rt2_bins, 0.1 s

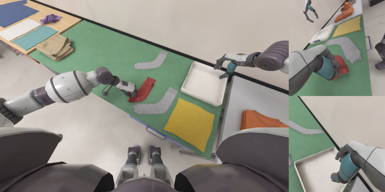R 535 -480 1026, 1 0 -100, 100 1 1, 55, tips 21 20 153, 30 96 155, 6 96 154. L 452 107 854, -1 -1 -100, -9 100 -1, 0, tips 21 -52 151, 29 -70 154, 6 -67 153. Base. Head 0 63. Camera 111 0 1514, 45 0 -89, 0 -100 0

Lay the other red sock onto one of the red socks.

0 128 128 128 128 128 128 135 128 128 128 128 128 128 128 128 128 129 125 129 143 129 131 255 128 128 128 128 128 128 128 128 128 128 128 128 128 128
